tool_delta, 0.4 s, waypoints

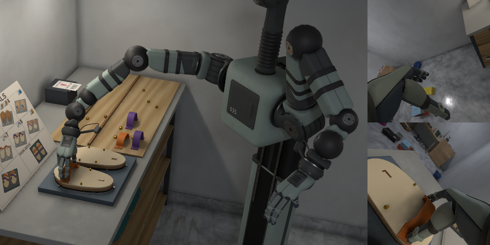R -314 987 1405, -1 100 -3, -17 -3 -98, 81, tips 13 -12 103, 20 85 106, 5 87 105, -8 34 53. L 318 754 965, 0 100 1, 83 -1 56, 81, tips 13 10 103, 18 -89 104, 3 -90 105, -11 -90 102. Base. Camera 1051, 4 48 88, 100 -9 0

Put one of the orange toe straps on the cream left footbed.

R500499498500500500499t500500500i500503499m500500500r500500501 L500500500500500500500 B500500500
